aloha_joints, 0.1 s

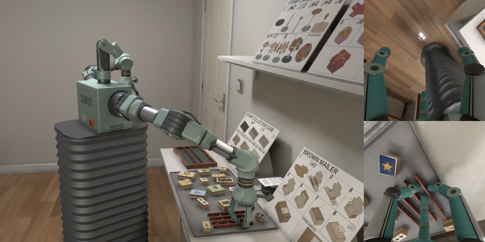R joints 46 94 -80 64 -90 72 -61, 234 -752 840, 0 0 -100, -100 -9 0, 18, tips 0 -17 146, 15 8 146, -15 8 146. L joints 110 73 -78 133 -115 137 -27, 303 329 1114, 0 0 -100, 76 -65 0, 142, tips 0 82 147, 71 -41 147, -71 -41 147. Torso joints 376. Base. Camera -599 -1502 1507, 57 78 -25, 81 -58 2
[1.923, 1.268, -1.363, 2.321, -2.015, 2.398, -0.474, 1.00, 0.000, 0.082, 0.147, 0.071, -0.041, 0.147, -0.071, -0.041, 0.147, 0.800, 1.645, -1.397, 1.109, -1.577, 1.259, -1.061, 0.13, 0.000, -0.017, 0.146, 0.015, 0.008, 0.146, -0.015, 0.008, 0.146, 0.376, 0.000, 0.000, 0.000]

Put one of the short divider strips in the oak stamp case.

[1.923, 1.269, -1.363, 2.321, -2.015, 2.398, -0.474, 1.00, 0.000, 0.082, 0.147, 0.071, -0.041, 0.147, -0.071, -0.041, 0.147, 0.800, 1.645, -1.398, 1.110, -1.576, 1.257, -1.060, 0.08, 0.000, -0.012, 0.146, 0.011, 0.006, 0.146, -0.011, 0.006, 0.146, 0.376, 0.000, 0.000, 0.000]
